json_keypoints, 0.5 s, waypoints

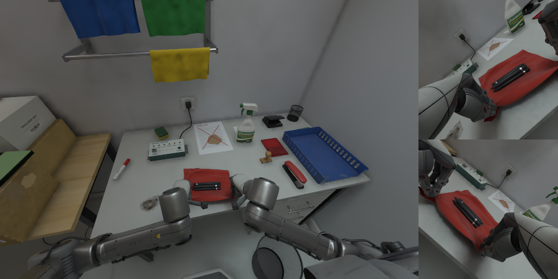R 429 -193 782, 0 0 -100, 99 11 0, 0, tips 17 43 135, 25 53 135, 8 50 135, -11 52 132. L 452 14 777, 0 0 -100, -99 11 0, 0, tips 17 -45 135, 26 -50 134, 7 -54 136, -11 -51 131. Base. Head -11 43. Camera 135 -17 1412, 72 -14 -68, -20 -98 0
{"right": {"points": [428.7, -192.3, 901.7, 418.9, -193.8, 781.7, 438.8, -191.6, 781.7], "thumb": [17.2, 43.4, 135.3], "index": [25.3, 52.9, 135.3], "middle": [7.9, 49.6, 134.6], "ring": [-11.3, 51.6, 131.7]}, "left": {"points": [452.2, 14.3, 897.0, 442.4, 15.4, 776.9, 462.3, 13.3, 777.0], "thumb": [17.5, -44.6, 135.0], "index": [25.9, -50.0, 134.4], "middle": [6.9, -54.3, 136.1], "ring": [-11.1, -51.3, 130.9]}, "base": [0.0, 0.0, 0.000], "head": [-0.200, 0.749]}

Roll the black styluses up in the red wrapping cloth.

{"right": {"points": [431.3, -194.1, 905.9, 420.6, -195.5, 785.9, 440.4, -193.4, 785.8], "thumb": [21.1, 76.4, 119.6], "index": [20.0, 34.8, 126.9], "middle": [5.8, 41.8, 130.0], "ring": [-11.3, 51.9, 131.6]}, "left": {"points": [451.9, 14.2, 906.8, 442.1, 15.5, 786.8, 462.0, 13.3, 786.8], "thumb": [21.4, -76.9, 120.0], "index": [19.8, -35.4, 127.5], "middle": [5.7, -43.7, 130.5], "ring": [-11.1, -52.1, 130.8]}, "base": [-0.1, 0.0, 0.000]}
